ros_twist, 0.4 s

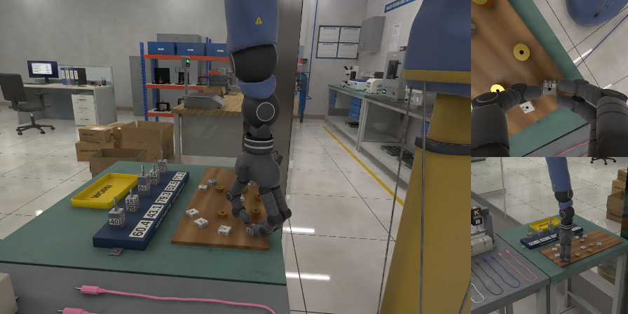R 64 -718 26, 0 -1 -100, 79 61 0, 24, tips 0 -24 158, 15 22 160, -15 23 161. Base. Camera 629 -837 373, -94 12 -31, 12 99 3

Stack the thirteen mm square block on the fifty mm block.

twist: {linear: {x: 0.001, y: 0.002, z: -0.007}, angular: {x: 0.00, y: 0.00, z: 0.00}}
gripper: {position: 0.011}
thumb: {thumb_x: 0.000, thumb_y: 0.014, thumb_z: 0.000}
index: {index_x: 0.000, index_y: -0.019, index_z: 0.000}
middle: {middle_x: 0.000, middle_y: -0.020, middle_z: -0.001}
cmd_vel: {linear: {x: 0.000, y: 0.000}, angular: {z: 0.000}}
